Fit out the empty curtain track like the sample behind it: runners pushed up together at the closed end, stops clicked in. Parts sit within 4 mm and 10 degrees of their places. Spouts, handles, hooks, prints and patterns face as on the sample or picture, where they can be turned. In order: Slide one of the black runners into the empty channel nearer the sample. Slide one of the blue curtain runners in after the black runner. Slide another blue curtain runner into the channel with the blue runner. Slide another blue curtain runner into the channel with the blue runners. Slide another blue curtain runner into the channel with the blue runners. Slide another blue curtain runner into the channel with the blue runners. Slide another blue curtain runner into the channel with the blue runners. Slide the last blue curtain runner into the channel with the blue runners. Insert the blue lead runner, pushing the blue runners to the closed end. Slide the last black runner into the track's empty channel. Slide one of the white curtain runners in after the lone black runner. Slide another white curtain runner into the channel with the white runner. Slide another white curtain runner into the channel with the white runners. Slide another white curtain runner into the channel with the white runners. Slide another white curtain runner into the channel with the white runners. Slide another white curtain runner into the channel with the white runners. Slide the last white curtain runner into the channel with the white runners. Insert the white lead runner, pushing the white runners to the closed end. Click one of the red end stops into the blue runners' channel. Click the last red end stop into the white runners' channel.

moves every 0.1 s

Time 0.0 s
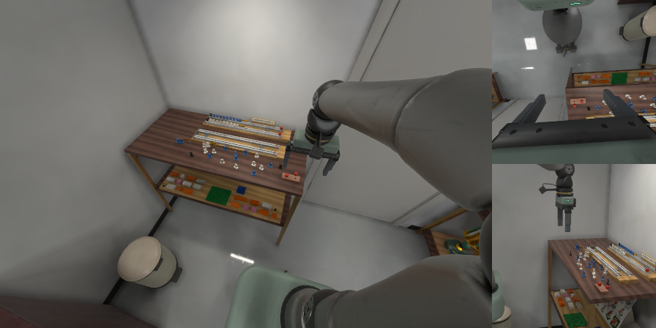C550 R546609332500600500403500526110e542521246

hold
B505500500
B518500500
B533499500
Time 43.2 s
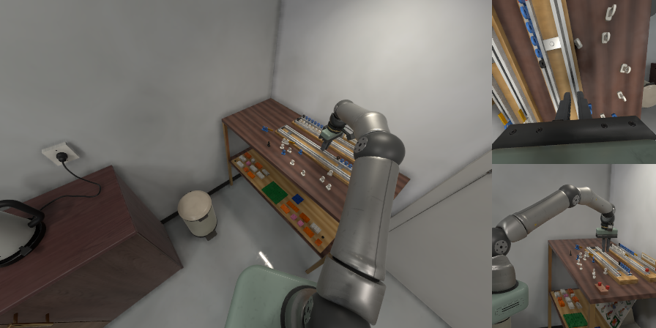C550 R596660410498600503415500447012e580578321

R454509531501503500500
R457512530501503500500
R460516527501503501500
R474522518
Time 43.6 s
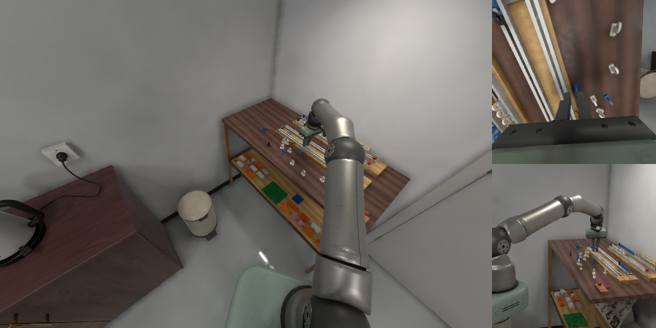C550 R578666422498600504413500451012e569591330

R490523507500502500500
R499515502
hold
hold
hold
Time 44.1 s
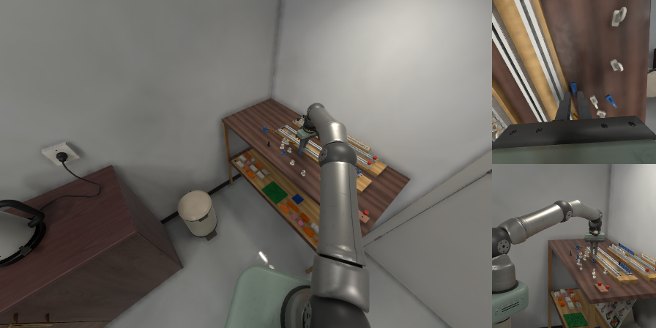C550 R577672423498600504412500452012e566597332

R500511500500496500500
R500519500501494500500
R500516500500496500500
R500506500
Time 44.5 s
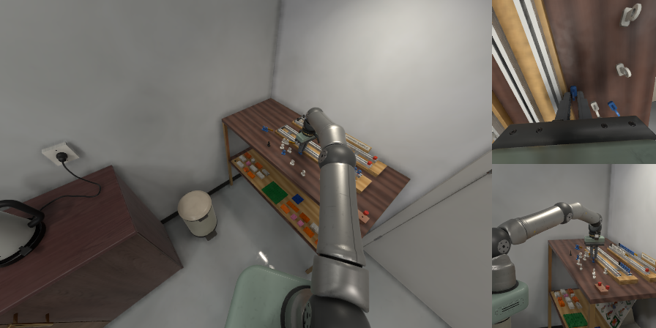C550 R577677423498600504415500447012e567599333

hold
hold
R500500499500500500488
hold
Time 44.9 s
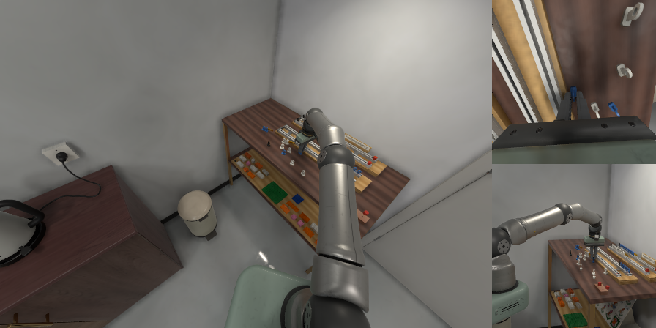C550 R577678423498600504415500447004e567600333

hold
hold
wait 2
R500489500
R502476499500499500500
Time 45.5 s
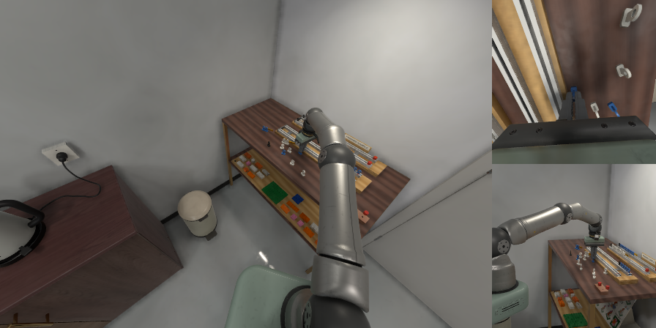C550 R577676423498600504415500447004e567598332

R512468491500498500500
R524470482500498501500
R535479474500498501500
R541490469500498500500
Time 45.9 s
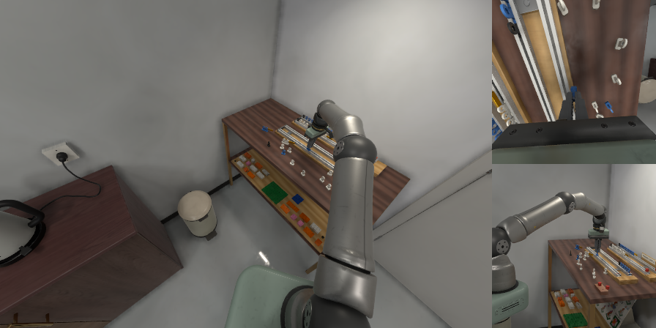C550 R586664416497600505417500445004e574584326

R544496467500498500500
R545496467500498500500
R545496468
R545495467499498500500
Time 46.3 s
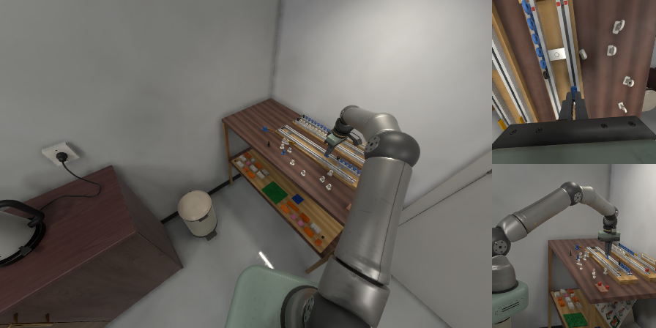C550 R606662401497600505418500442004e585574316

R545496466
R545496467500498500500
R544496467500498500500
R544495467500498500500
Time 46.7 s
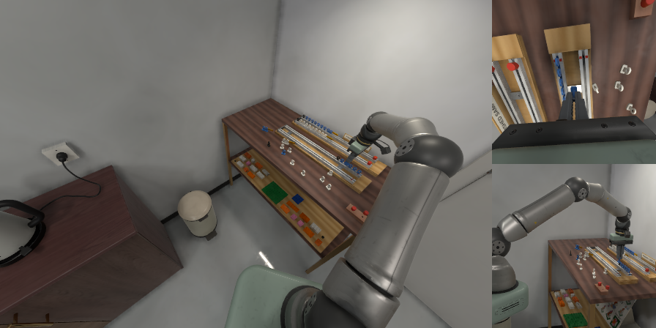C550 R626660387497600504420500440004e595569307

R544497468500498500500
R542500470500498500500e522501480
R531512478
R517523487
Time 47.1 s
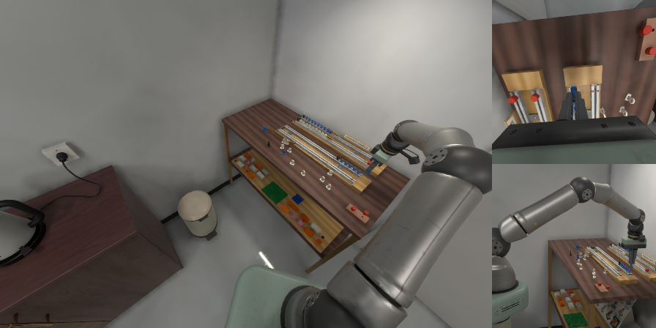C550 R644661375496600505422500438004e604570299

R506527495
R502523499
R500514500
hold
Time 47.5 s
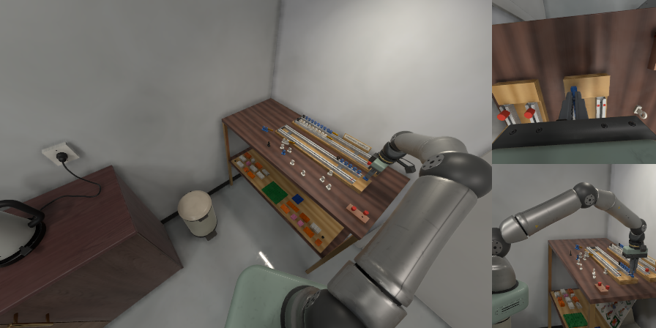C550 R646671373496600504422500438004e606574300

hold
hold
R499502503
R496504505
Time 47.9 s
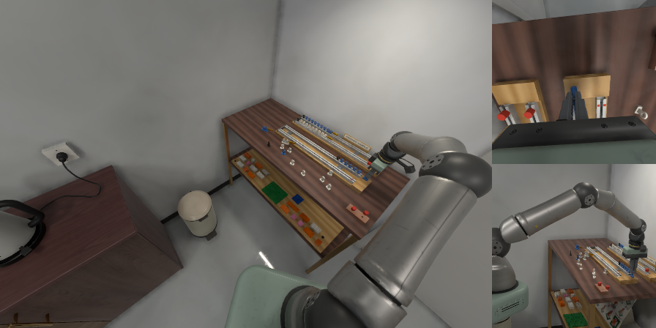C550 R645671374496600504422500438004e606574300

R493503509
R491501511
R489501514
R488500515
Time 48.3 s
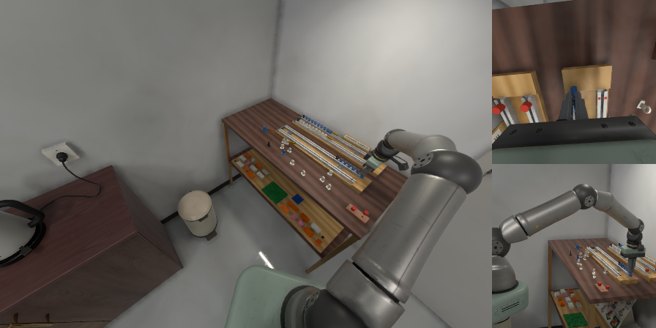C550 R642672378497600504422500438004e604576303

R491500511500499500500
R496500505500499500518
hold
hold
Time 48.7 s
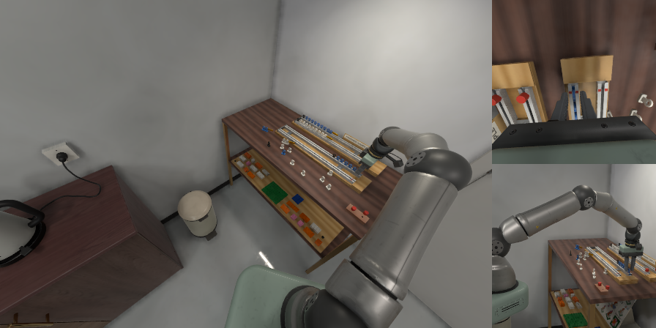C550 R639672381497600504422500437022e603577305

hold
hold
hold
R500489500
R497479501500499500500
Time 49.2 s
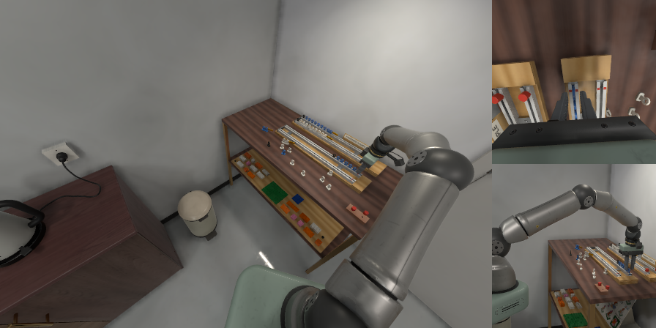C550 R639669381497600504422500437022e603576305

R483478508500496499500
R468484516499493499500
R457492521499493499500
R454501522499494499500
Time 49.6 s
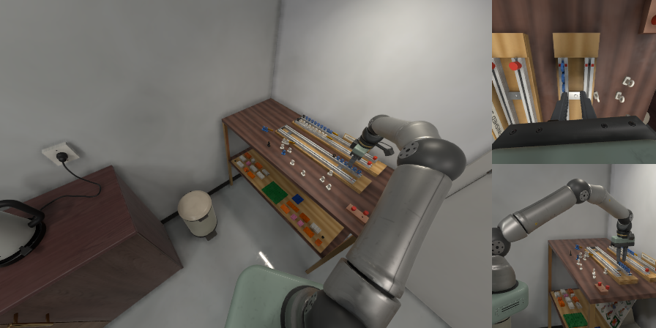C550 R624663388498600503428500430022e596571307

R452504523500494500500
R452504523500494500500
R453504522499494499500
R452505523499493499500
